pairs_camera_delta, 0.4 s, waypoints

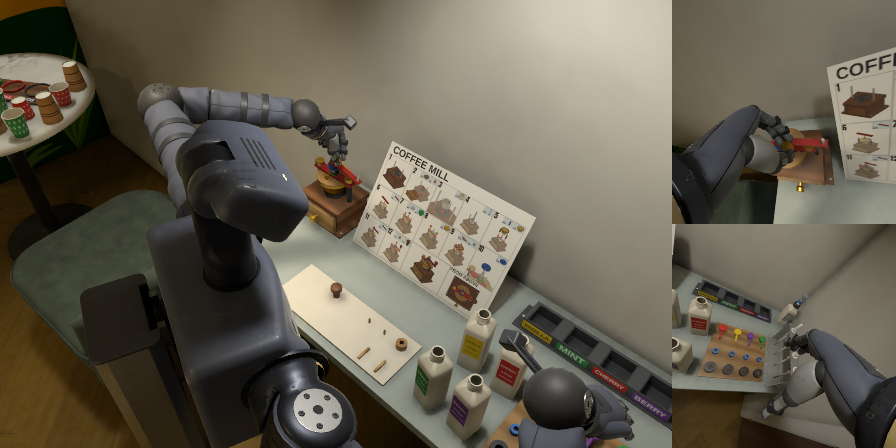R 347 303 830, 1 72 70, 91 -29 28, 96, tips 15 -12 123, 21 106 124, 4 106 125, -13 107 122, -28 104 102. L 5 -169 1476, 15 74 65, -32 66 -68, 10, tips 16 -36 124, 24 -60 125, 6 -61 125, -10 -43 56, -22 -42 50. Base. Camera 1939, -1 -72 -70

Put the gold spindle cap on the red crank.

R: position x=+0 y=+1 z=+0 | L: position x=-10 y=-33 z=+29 rotation rx=-0.4 ry=-12.6 rz=-11.8 grip=-10 thumb thumb_x=+1 thumb_y=-13 thumb_z=-4 index index_x=-1 index_y=+6 index_z=-2 middle middle_x=+0 middle_y=+7 middle_z=-3 ring ring_x=+0 ring_y=+0 ring_z=+0 little little_x=+0 little_y=+0 little_z=+0 | base forward=+0 left=+0 turn_left=+0.0
